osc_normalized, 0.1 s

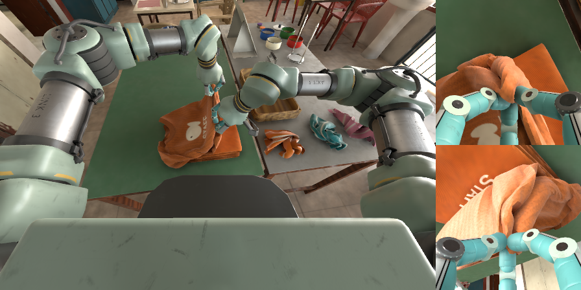R 439 -1 986, 25 43 -87, -37 87 32, 2, tips 0 -10 143, 7 3 142, -9 4 143. L 627 24 984, 28 -6 -96, 17 -98 11, 0, tips 0 13 144, 3 -4 141, -6 -3 142. Base. Head 0 58. Camera 96 -1 1394, 53 0 -85, 0 -100 0

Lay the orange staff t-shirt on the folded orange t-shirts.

[0.005, -0.040, -0.045, 0.000, 0.005, -0.009, 0.70, 0.000, 0.000, 0.000, 0.000, 0.000, 0.000, 0.000, 0.000, 0.000, 0.006, -0.038, -0.045, 0.012, -0.008, 0.002, 0.66, 0.000, 0.000, 0.000, 0.000, 0.000, 0.000, 0.000, 0.000, 0.000, 0.000, 0.000, 0.000, 0.000, 0.000]
